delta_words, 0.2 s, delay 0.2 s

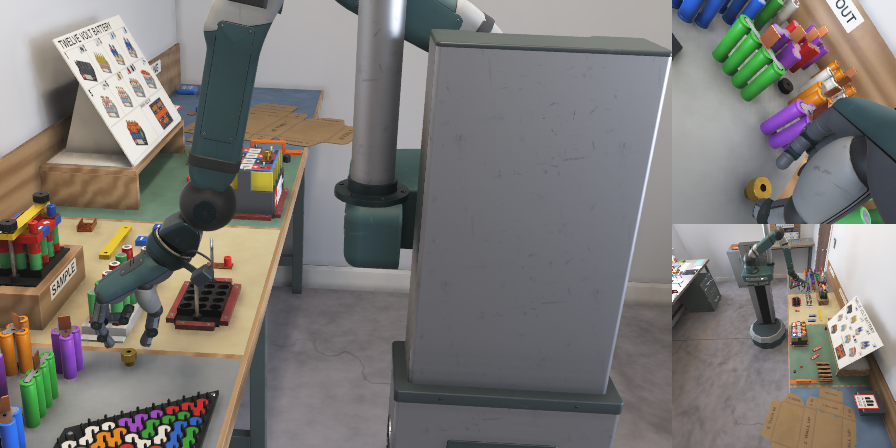R -275 569 950, -4 99 10, -99 -2 -17, 20, tips 15 22 124, 15 71 125, 7 44 74. Base. Camera 1431, 1 37 93, 100 -4 0

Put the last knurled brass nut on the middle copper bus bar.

R away 1 tipnear 5 cw 8 tipright 2 open 1t500500500i500499500m500500500 B500500500
